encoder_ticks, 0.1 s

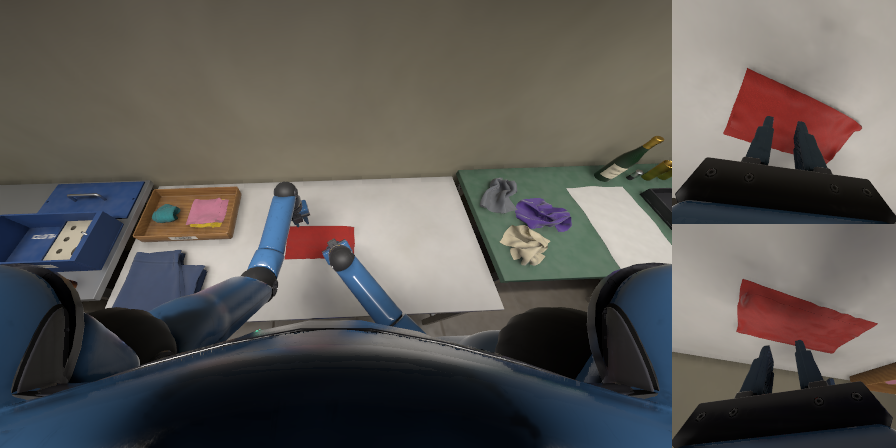R joints -37 -5 98 -16 -62 10, 459 7 129, 55 12 -83, -45 87 -17, 32. L joints -6 21 71 6 -87 -159, 578 143 127, 8 -11 -99, 26 -96 12, 31. Torso joints 836. Base. Head 0 60. Camera 97 0 945, 50 0 -87, 0 -100 0
1623,1989,3161,1871,1342,2167,32,1981,2287,2856,2111,1060,243,31,836,0,0,2048,2047,2732

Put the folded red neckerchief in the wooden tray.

1598,2013,3148,1851,1306,2266,35,1961,2323,2807,2097,1052,230,34,836,0,0,2048,2046,2731
